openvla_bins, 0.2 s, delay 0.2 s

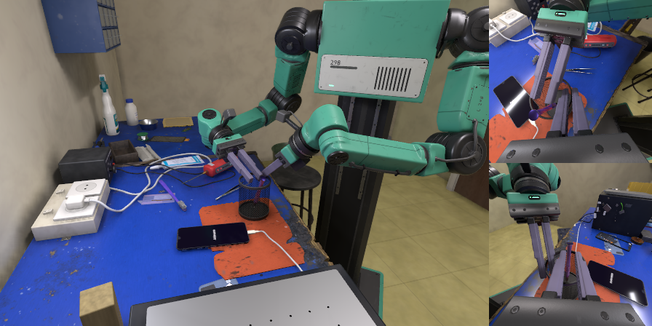R 22 31 714, 54 65 -54, -83 26 -50, 17. L 46 32 756, -57 49 65, 55 -36 75, 6. Camera 451, 1 -90 -43

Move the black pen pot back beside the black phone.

122 118 131 130 128 128 54 128 128 128 128 128 128 0
